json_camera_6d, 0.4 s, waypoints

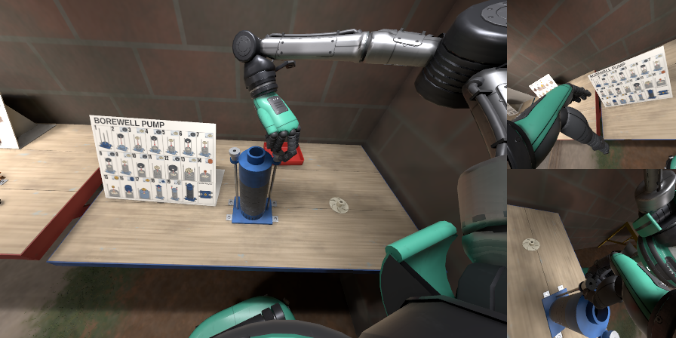R 63 -46 427, -4 69 72, 62 58 -52, 19, tips 15 31 124, 24 63 125, 6 66 125, -10 43 56, -22 42 51. L -364 -77 187, -4 69 72, 34 69 -64, 96, tips 15 12 123, 21 -106 124, 4 -106 125, -13 -107 122, -28 -104 102. Base. Head -20 40. Camera 1306, 4 -69 -72
{"right": {"position": [0.063, -0.046, 0.427], "rotation": [0.784, -0.427, 0.452, 0.620, 0.584, -0.524], "gripper": 0.019, "thumb": [0.015, 0.031, 0.124], "index": [0.024, 0.063, 0.125], "middle": [0.006, 0.066, 0.125], "ring": [-0.010, 0.043, 0.056], "little": [-0.022, 0.042, 0.051]}, "left": {"position": [-0.364, -0.077, 0.187], "rotation": [0.939, -0.219, 0.265, 0.341, 0.691, -0.638], "gripper": 0.096, "thumb": [0.015, 0.012, 0.123], "index": [0.021, -0.106, 0.124], "middle": [0.004, -0.106, 0.125], "ring": [-0.013, -0.107, 0.122], "little": [-0.028, -0.104, 0.102]}, "base": [0.000, 0.000, 0.000], "head": [-0.349, 0.699]}

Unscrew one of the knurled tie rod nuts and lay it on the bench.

{"right": {"position": [0.063, -0.045, 0.425], "rotation": [0.565, -0.579, 0.588, 0.825, 0.424, -0.374], "gripper": 0.003, "thumb": [0.015, 0.056, 0.113], "index": [0.022, 0.051, 0.121], "middle": [0.006, 0.051, 0.119], "ring": [-0.010, 0.044, 0.055], "little": [-0.022, 0.042, 0.050]}, "left": {"position": [-0.364, -0.076, 0.186], "rotation": [0.939, -0.220, 0.264, 0.341, 0.691, -0.637], "gripper": 0.096, "thumb": [0.015, 0.012, 0.123], "index": [0.021, -0.106, 0.124], "middle": [0.004, -0.106, 0.125], "ring": [-0.013, -0.107, 0.122], "little": [-0.028, -0.104, 0.102]}, "base": [0.000, 0.000, 0.000], "head": [-0.349, 0.699]}
